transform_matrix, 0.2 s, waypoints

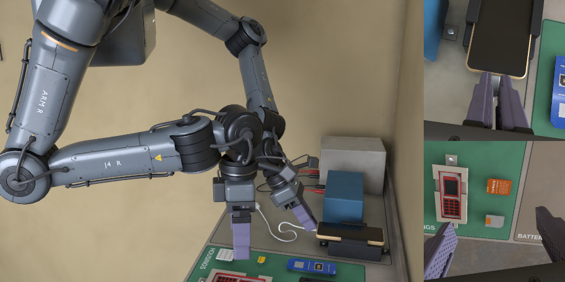R 248 -204 184, 1 1 -100, -2 -100 -1, 94. L 443 71 56, 52 -17 -84, -30 -95 0, 11. Base. Camera 188 -970 623, 2 95 -31, 100 -3 -3
right matrix: 1.000 -0.020 0.008 0.248 -0.020 -1.000 0.007 -0.204 0.007 -0.007 -1.000 0.184; gripper: 0.094
left matrix: 0.799 -0.299 0.522 0.443 -0.249 -0.954 -0.166 0.071 0.548 0.003 -0.836 0.056; gripper: 0.011
base: 0.000 0.000 0.000

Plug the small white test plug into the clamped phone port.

right matrix: 1.000 -0.020 0.007 0.247 -0.020 -1.000 0.007 -0.204 0.007 -0.007 -1.000 0.184
left matrix: 0.798 -0.299 0.524 0.441 -0.248 -0.954 -0.167 0.072 0.550 0.003 -0.835 0.056; gripper: 0.026
